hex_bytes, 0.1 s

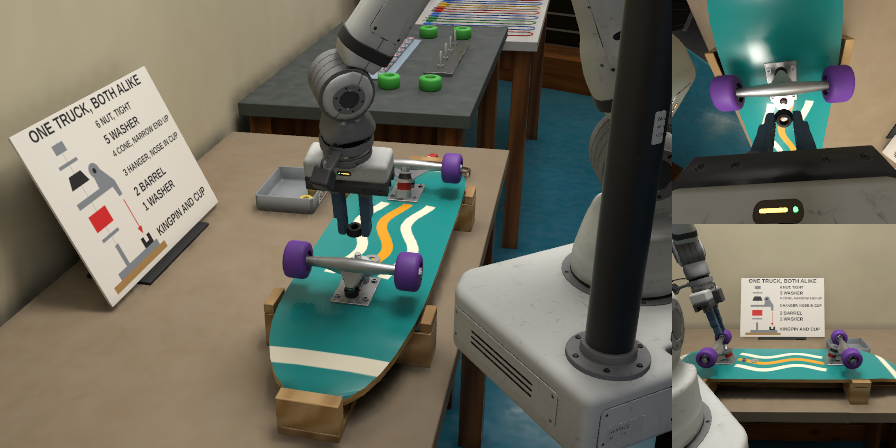R 12 491 1037, 6 97 25, -96 -1 27, 22. Base. Camera 1489, -1 43 90, 100 3 0

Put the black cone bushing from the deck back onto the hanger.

8048038BA800800800DE2800800800
